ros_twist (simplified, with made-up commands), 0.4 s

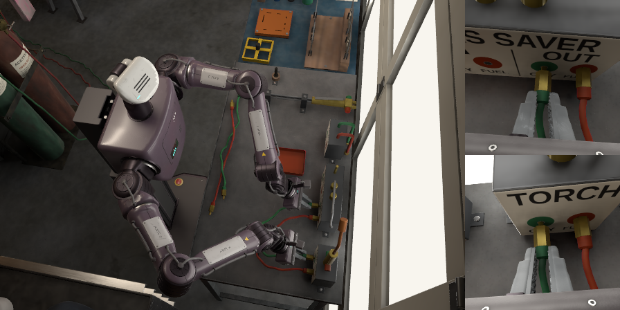R 616 -255 56, 61 0 -79, 0 -100 0, 13. L 614 -60 57, 61 -1 -79, -1 -100 0, 13. Base. Camera 528 -597 1493, -14 43 -89, 98 19 -7

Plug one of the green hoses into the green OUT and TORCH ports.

right_twist: {linear: {x: 0.025, y: 0.002, z: 0.004}, angular: {x: 0.01, y: -0.02, z: -0.02}}
right_gripper: {position: 0.000}
left_twist: {linear: {x: 0.026, y: 0.005, z: 0.002}, angular: {x: 0.00, y: -0.02, z: 0.01}}
left_gripper: {position: 0.000}
cmd_vel: {linear: {x: 0.000, y: 0.000}, angular: {z: 0.000}}
